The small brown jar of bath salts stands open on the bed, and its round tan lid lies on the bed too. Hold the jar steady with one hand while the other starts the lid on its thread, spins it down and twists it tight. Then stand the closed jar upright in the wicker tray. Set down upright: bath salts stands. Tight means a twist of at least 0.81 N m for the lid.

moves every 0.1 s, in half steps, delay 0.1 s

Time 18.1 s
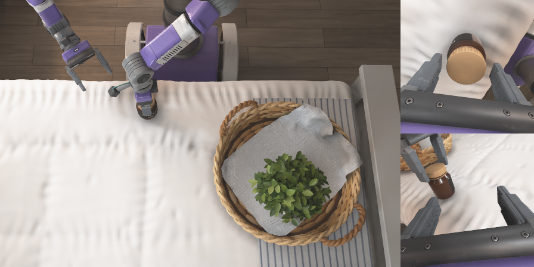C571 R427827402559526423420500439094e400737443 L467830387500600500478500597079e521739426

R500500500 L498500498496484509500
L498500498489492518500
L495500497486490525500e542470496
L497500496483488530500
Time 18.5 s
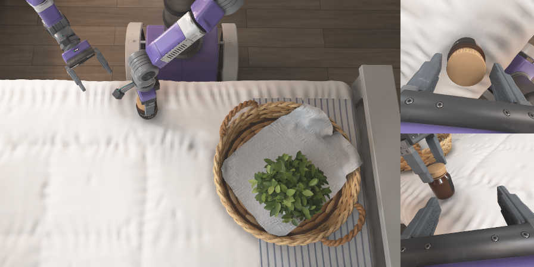C571 R427827402559526423420500439094e400737443 L466831386490599494463502593079e525737426

L496500499483488531500
L498498498483486531500
L497496496483486531500
L498498498485490527500
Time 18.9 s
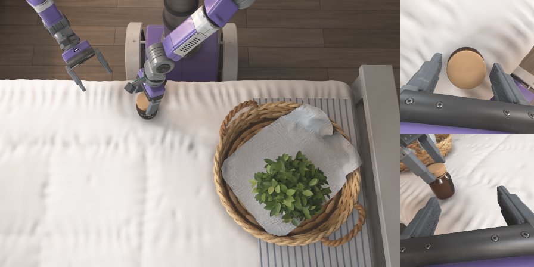C571 R427827402558526423420500439094e400737443 L465830386472594482455504589079e534730426

L498498500488492523500e497478505
L498500502491492520500e524506498
L499502504490490522500
L498498500487490527500
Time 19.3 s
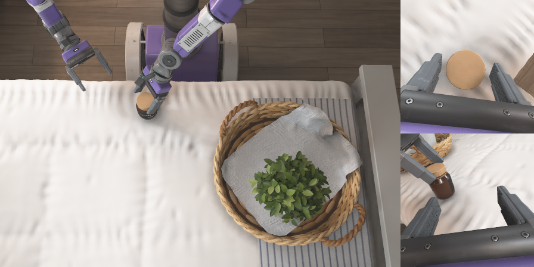C571 R427827402559526423420500439094e400737443 L465830386457585470447503585079e536726426

L499492492483488530500
L497492492483488530500
L497492492484488525500
L499494494489492518500
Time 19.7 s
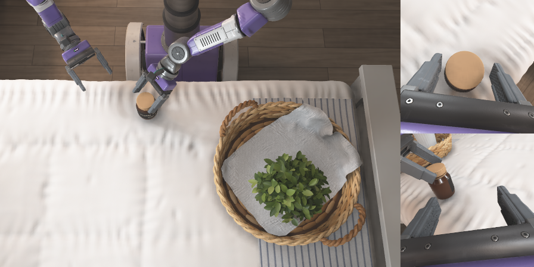C571 R427827402558526423420500439094e400737443 L465829385444570457440501580079e558746427

L500496498494496511500
hold
hold
hold
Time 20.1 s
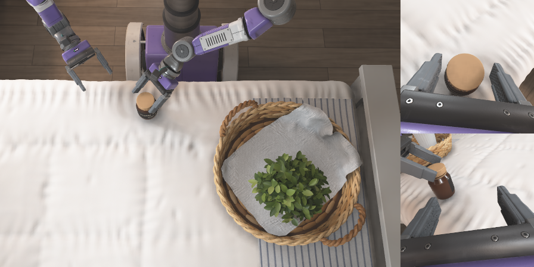C571 R427827402558526423420500439094e400737443 L465828385440564452437499578079e564756429

L500502500500500500464
hold
hold
hold
hold
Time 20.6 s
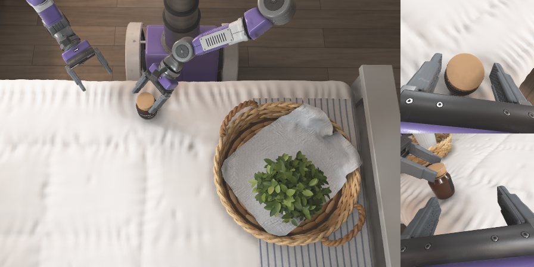C571 R427827402558526423420500439094e400737443 L465829385440564452437499578079e564757429

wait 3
L500500500
hold
hold
L502486500
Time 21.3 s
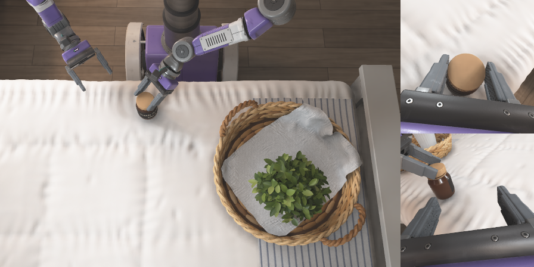C571 R427827402558526423420500439094e400737443 L465829385440564452437499578058e564757429

L508466499
L513436494498498500500
L519412493498496500500
L523398492500492500500
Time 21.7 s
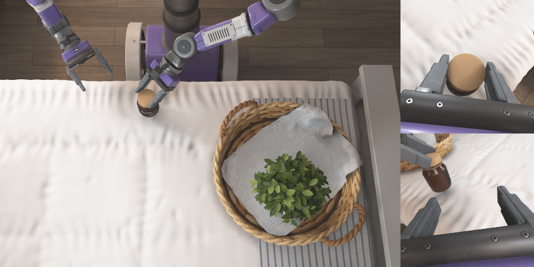C571 R427827402558526423420500439094e400737443 L466822384441564452437500577058e566750429

L527396491500490500500
L538400487500486500500
L556408482500482500500
L575430474500478500500
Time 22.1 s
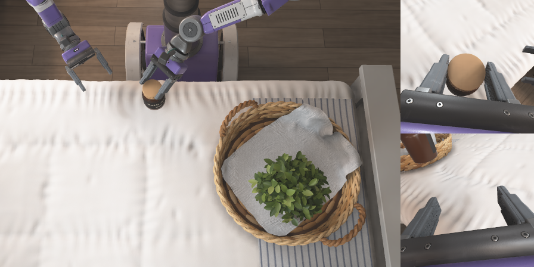C571 R427827402559526423420500439094e400737443 L474797382446565446430500571058e570730432

L592452469498476500500
L603476465498472500500
L608492466500468500500
L608498466500466500500e544502531
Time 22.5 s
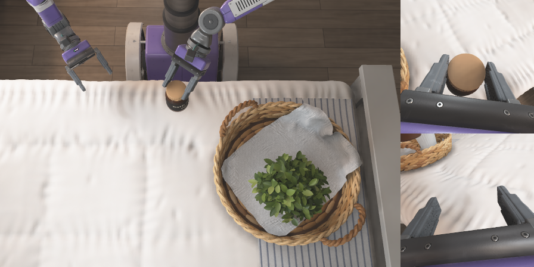C571 R427827402559526423420500439094e400737443 L495789375457564437417500556058e580719441

L610498466500464500500e542506529
L612498466500462500500e533504527
L612498466500460500500e527498526
L612500466500460500500
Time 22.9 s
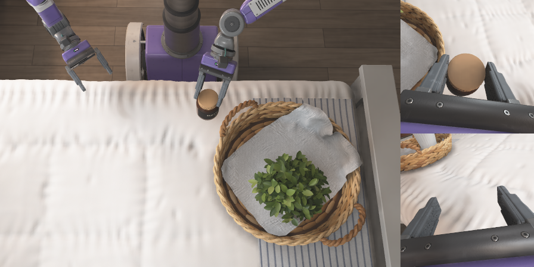C571 R427827402558526423420500439094e400737443 L519788368476565428405500531058e589719447

L610500468500462498500
L610498470500464498500
L610498470498464500500
L610500468498468500500
